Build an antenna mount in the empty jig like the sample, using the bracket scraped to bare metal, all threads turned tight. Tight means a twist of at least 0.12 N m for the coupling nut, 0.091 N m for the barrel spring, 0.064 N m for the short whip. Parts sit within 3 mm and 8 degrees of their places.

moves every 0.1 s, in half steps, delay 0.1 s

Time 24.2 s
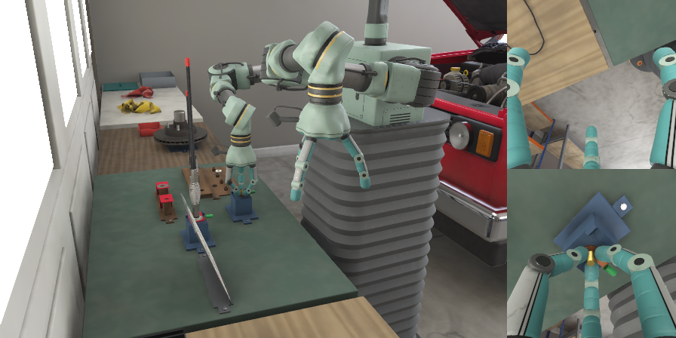C521 R489637563500600500584500555009t500487647i512507647m490506647e474562630 L531580446500600500464500593142t500582647i571459647m429459647e517535513

hold
R503498501
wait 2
R502498503
hold
Rt500508496i491494494m510494494
Rt500503498i495497497m504497497
Rt500498499i500500499m499500499
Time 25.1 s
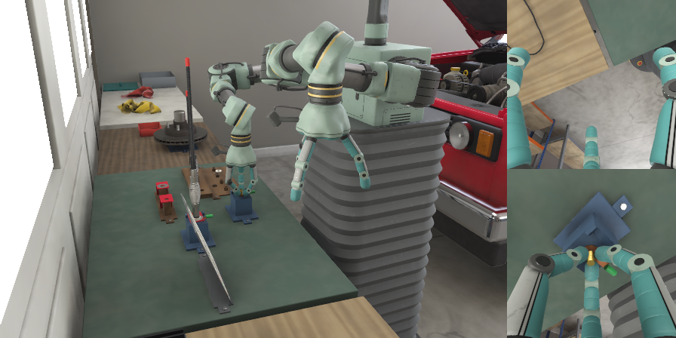C521 R489636563500600500584500555009t500487647i512507647m490506647e474562630 L531580446500600500464500593142t500582647i571459647m429459647e517535513

Rt500497500i502501500m496502500
Rt500497500
R503496501
Rt500498500
Rt500499500
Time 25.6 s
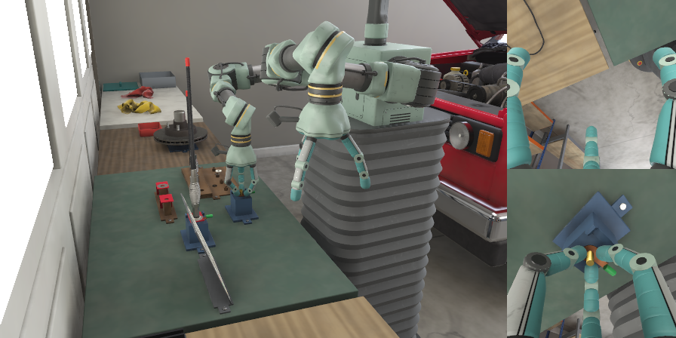C521 R490637563500600500584500554015t500484646i513508646m486508646e474562630 L531580446500600500464500593142t500582647i571459647m429459647e517535513

R501492502
R501480502t500501500
R501472502
R503468501
R504476502
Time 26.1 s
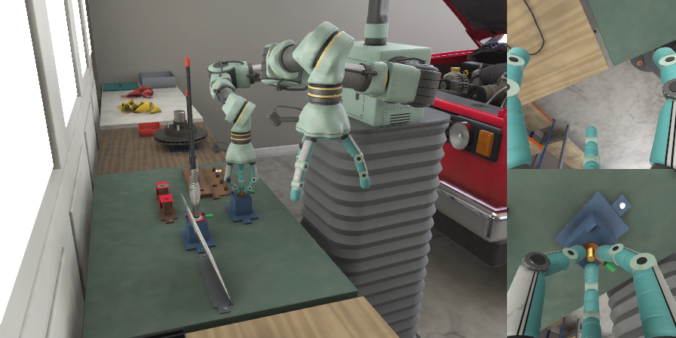C521 R489633563500600500584500554016t500484646i513508646m486508647e474559630 L531580446500600500464500593142t500582647i571459647m429459647e517535513

hold
R501494502
R501496502
hold
hold
hold
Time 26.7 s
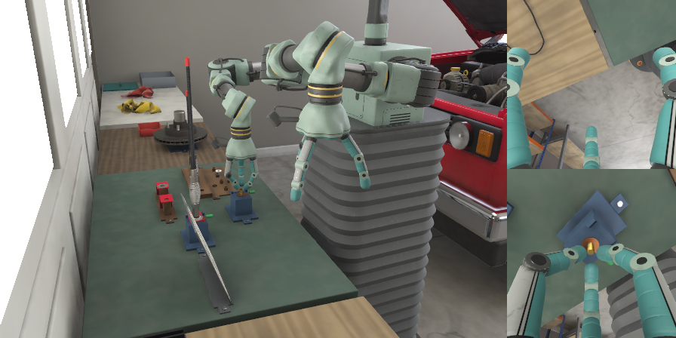C521 R490631563500600500584500554016t500484646i513508646m486508647e474558630 L531580446500600500464500593142t500582647i571459647m429459647e517535513

hold
R502498503
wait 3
R488496515501496502500t500491500i508505500m493504500
R471494528501490502500t500483500i515509500m485509500
R443496553500484500500t500476500i521512500m479512500
R419500570500480500500t500474500i523513500m477514500
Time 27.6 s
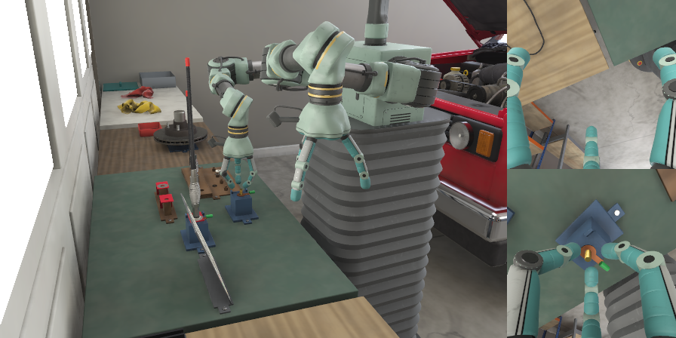C521 R486630566499600500582500558036t500473646i522513646m478513647e474557632 L531580445500600500464500593142t500582647i571459647m429459647e517535513

R395504576500480500500
R379504570498482501500m490506500
R368504553498488501500
R360502537500494500500i502501500
R357502525
